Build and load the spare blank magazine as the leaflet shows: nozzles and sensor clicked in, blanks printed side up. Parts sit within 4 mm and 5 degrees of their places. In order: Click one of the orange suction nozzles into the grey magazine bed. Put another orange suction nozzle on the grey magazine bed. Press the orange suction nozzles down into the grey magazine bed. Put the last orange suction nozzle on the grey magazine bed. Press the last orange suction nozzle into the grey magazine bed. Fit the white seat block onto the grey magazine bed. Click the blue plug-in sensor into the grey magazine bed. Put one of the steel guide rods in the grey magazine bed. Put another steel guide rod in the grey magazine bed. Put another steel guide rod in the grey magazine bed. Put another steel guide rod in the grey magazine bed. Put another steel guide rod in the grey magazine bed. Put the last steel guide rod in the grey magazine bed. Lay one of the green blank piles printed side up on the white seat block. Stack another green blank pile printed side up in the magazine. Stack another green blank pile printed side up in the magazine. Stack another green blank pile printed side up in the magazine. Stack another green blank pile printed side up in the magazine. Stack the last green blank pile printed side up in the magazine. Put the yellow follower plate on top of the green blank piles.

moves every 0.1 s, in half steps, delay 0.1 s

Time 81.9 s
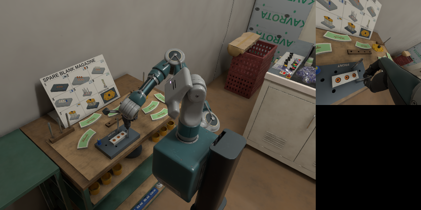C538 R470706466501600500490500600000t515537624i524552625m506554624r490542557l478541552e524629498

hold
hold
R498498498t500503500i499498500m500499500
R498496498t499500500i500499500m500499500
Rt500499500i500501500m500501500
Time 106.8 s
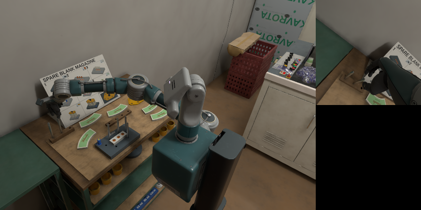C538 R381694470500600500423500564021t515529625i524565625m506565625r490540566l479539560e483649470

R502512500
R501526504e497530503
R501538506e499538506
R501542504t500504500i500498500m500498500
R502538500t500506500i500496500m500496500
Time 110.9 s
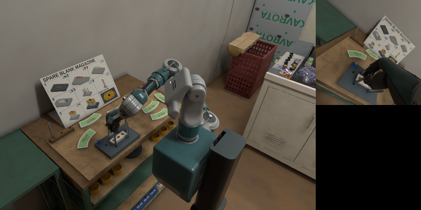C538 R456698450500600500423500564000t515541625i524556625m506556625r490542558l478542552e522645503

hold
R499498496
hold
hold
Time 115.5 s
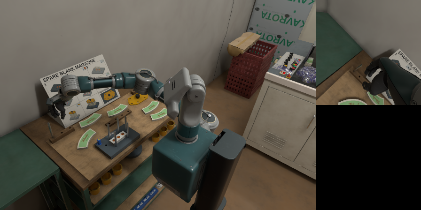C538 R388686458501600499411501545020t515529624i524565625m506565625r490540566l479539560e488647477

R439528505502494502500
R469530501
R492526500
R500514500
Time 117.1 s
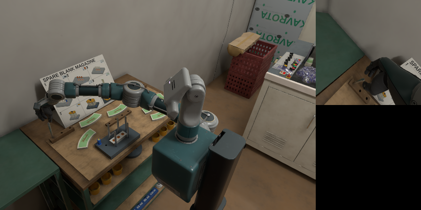C538 R373694460500600500409500541020t515529624i524565625m506565625r490540566l479539560e479654463

R501540504
R501542504500502502500t500503500i500499500m500497500
R502540502t500505500i500496500m500495500e501518504
R502532500500500500500m500495500
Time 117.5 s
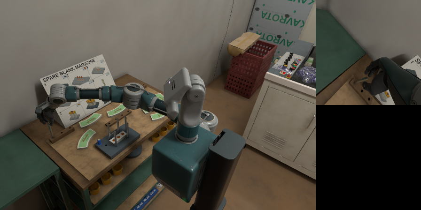C538 R373701461500600500409500542019t515529624i524564625m506564625r490540566l479539560e479658465

R503518497t500504500i500496500m500495500
Rt500503500i500496500m500495500
Rt500503500i500496500m500495500
Rt500504500i500496500m500495500
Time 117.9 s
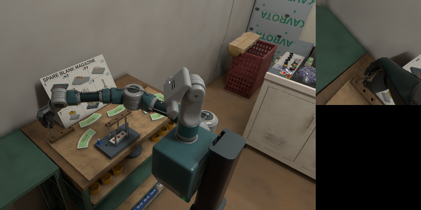C538 R373706461500600500409500542008t515535624i524559625m506557625r490540566l479539560e479659465

Rt500504500i500496500m500495500
Rt500500501i500496500m500496500
Rt500503499i499499499m500499499r500500499
Rt501508497i499498499m500498498r500500497l500500498
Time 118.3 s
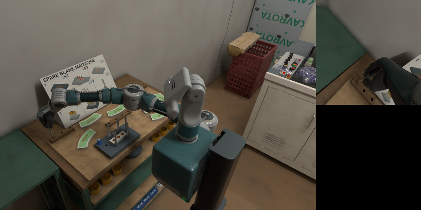C538 R373706461500600500409500542002t515537625i524556626m506552626r490540566l479539560e479659465

R502496498i499499499m500499499l501500497
R502480498t501508498i499495499m500497499r500500497
R502456498t500506498r500500497l501501497
R507430497r500500497
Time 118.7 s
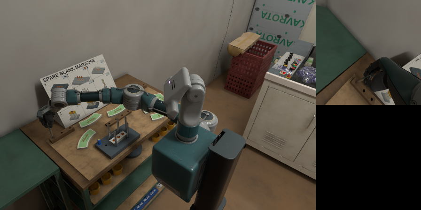C538 R373704462500600500409500542000t515539624i524557626m506552625r490540563l479539557e479659465

R517416496r500500497l500500498
R545432490t501506498m500499500r500500497l500500498e531460542
R575456486e551466573
R597472487e563472584
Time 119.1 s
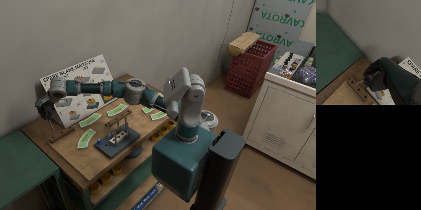C538 R377690460499600500409500541000t515539624i524556626m506551625r490540560l479540554e482651468

R613478482r499501499l500501499e573478584
R626486477e576480579
R633490475e580484571
R635496475i498494498r500502499e580490563
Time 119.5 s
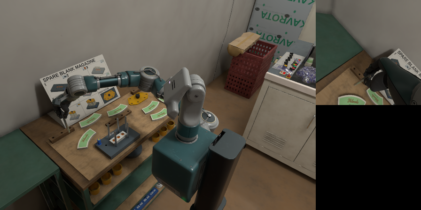C538 R399685457499600500409499542000t515539624i524556626m506551625r490541558l479541553e497645486

R633502475e576494554
R630508476e573498547
R622516476e569500540
R605526479
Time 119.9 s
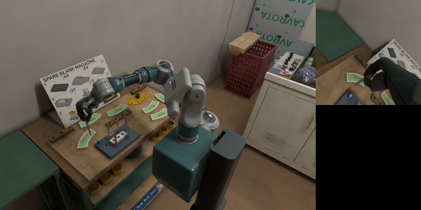C538 R427685453499600500409499542000t515539624i524556626m506550625r490542557l478541553e513643498

R569544485
R535556490
R512550494
R503534497
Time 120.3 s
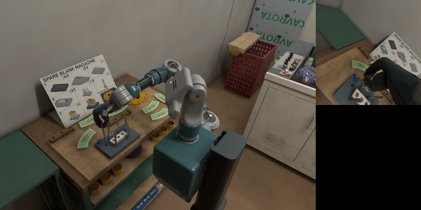C538 R443693451499600500409499542000t515539624i524556626m506550625r490542557l478541553e521647503

R501516496
hold
hold
hold
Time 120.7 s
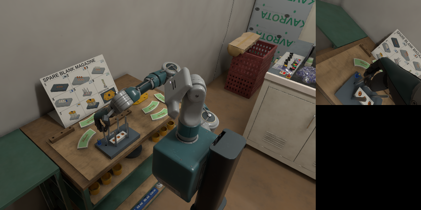C538 R443698450500600500409500541000t515539624i524556626m506550625r490542557l478541553e521649504

hold
Rm500501500
hold
hold
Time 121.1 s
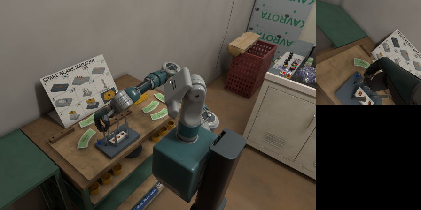C538 R443698450500600500409500541000t515539624i524556626m506550625r490542557l478541553e521649504

hold
hold
R498500498
hold
hold
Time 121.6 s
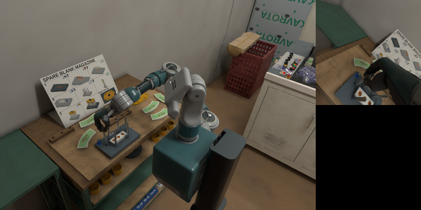C538 R443698451500600500409500541000t515539624i524556626m506551625r490542557l478541553e521649504

hold
hold
R496500499
R492504500
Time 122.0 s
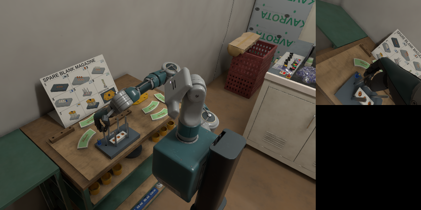C538 R443698451500600500409500541000t515539624i524556626m506551625r490542557l478541553e521649504

R489506502
R494506501
R498508498
R503510497
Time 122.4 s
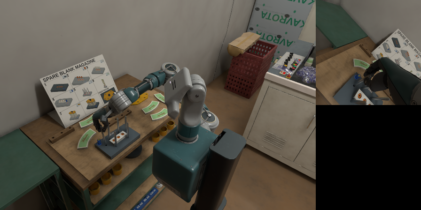C538 R441699451500600500409500542000t515539624i524556626m506551625r490542557l478541553e520650503

R505510497
R507508497
R509506498
R509506496
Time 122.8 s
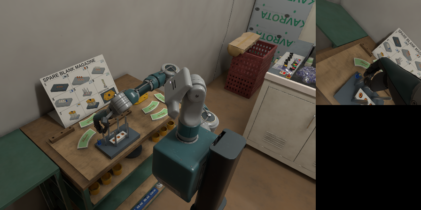C538 R442702451500600500409500541000t515539624i524556626m506551625r490542557l478541553e520651504

R509508498
R507510497e504500501
R505510497
R503510497
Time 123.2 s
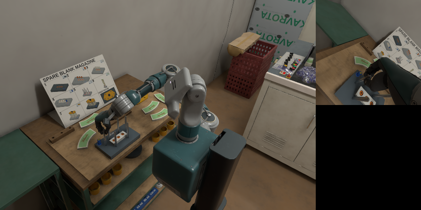C538 R443703451500600500409500542000t515539624i524556626m506551625r490542557l478541553e522652504

R501510496
R500510498
R500498498
hold
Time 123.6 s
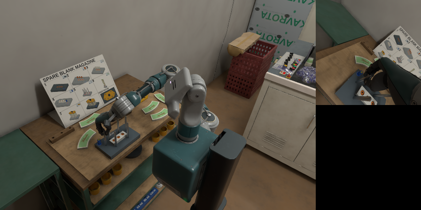C538 R443705451500600500409500541000t515539624i524556626m506551625r490542557l478541553e522653505

hold
R501500496t502505499
hold
hold
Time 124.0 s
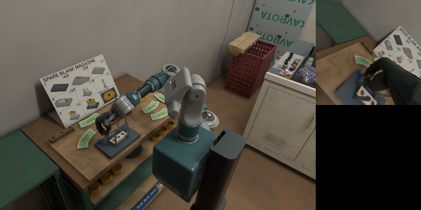C538 R444705451500600500409500542000t515539624i524556626m506551625r490542557l478541553e522653505

Ri499495498
Rt501502499i500498499
R500498498t500499500i500501500
R500494498m500501500
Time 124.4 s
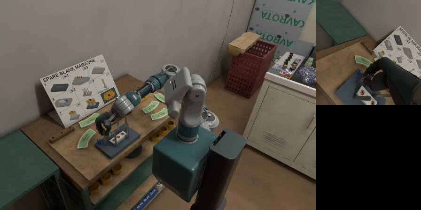C538 R444705451500600500409500541000t515539624i524557626m506551625r490542557l478541553e522653505

R501476496t500498500i499501500m500502500
R502452498t500497500i499502500m500503500
R511430513500502500500t500496500i500504500m500505500
R525422534500504500500t500498500i500501500m500505500r500500502l500500502
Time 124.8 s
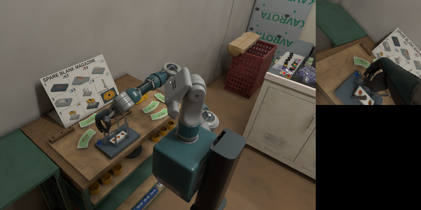C538 R444698452500600500409500541005t515536624i523560626m506554625r490542557l479541553e522650504

R545442565500508500500t500493500i500505499m500510500r500500503l500499504e581480522
R562474590500510500500t500488500i500510499m500514500r500500504e606500528
R569500604500512500500t500484500i500515499m500517500r500498506l500500503e619520527
R571514604500512500500t500482500i500517500m500518500r500498504l500500502e621530519
